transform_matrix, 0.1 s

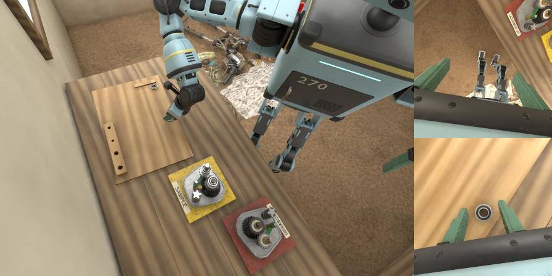R 236 -529 812, -2 -50 -87, -100 3 0, 53. L 395 177 1181, 0 0 -100, 0 -100 0, 110. Base. Camera 724 -252 1624, -47 -9 -88, -34 93 9
right matrix: -0.025 -1.000 -0.016 0.236 -0.868 0.030 -0.496 -0.529 0.496 0.001 -0.868 0.812; gripper: 0.053
left matrix: 1.000 0.003 -0.001 0.395 0.003 -1.000 0.001 0.177 -0.001 -0.001 -1.000 1.181; gripper: 0.110
base: 0.000 0.000 0.000

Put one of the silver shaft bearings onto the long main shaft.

right matrix: -0.025 -1.000 -0.016 0.237 -0.868 0.030 -0.496 -0.529 0.496 0.001 -0.868 0.809
left matrix: 1.000 0.002 -0.001 0.394 0.002 -1.000 0.001 0.177 -0.001 -0.001 -1.000 1.181
